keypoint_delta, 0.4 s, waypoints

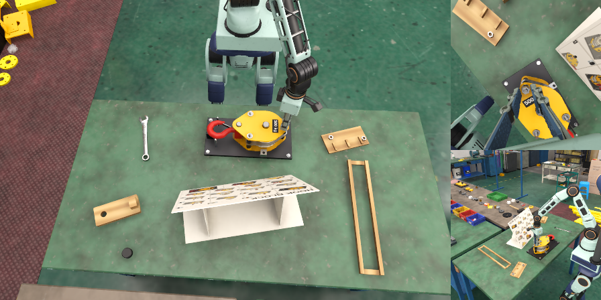R 200 959 580, -1 100 0, -36 -1 -93, 26. Base. Camera 1096, -2 90 44, 100 2 0

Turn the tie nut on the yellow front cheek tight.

R500501499458499497542499505
